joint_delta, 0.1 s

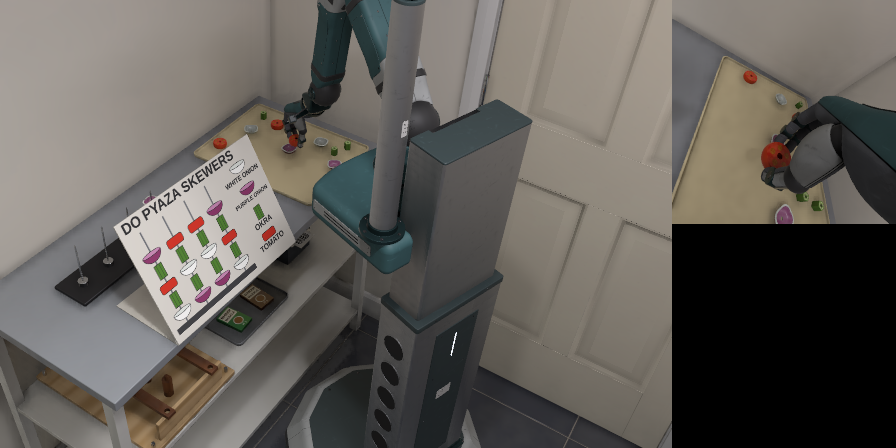R joints 9 41 130 -28 0, 516 -53 132, 0 -1 -100, 99 -14 0, 32, tips 15 21 124, 21 69 125, 4 69 125. Torso joints 767. Base. Camera -851 987 1345, 56 -50 -66, -63 -78 5

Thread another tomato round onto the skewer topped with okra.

R453470462570503485t501510498i500494498m500497499 B500500500
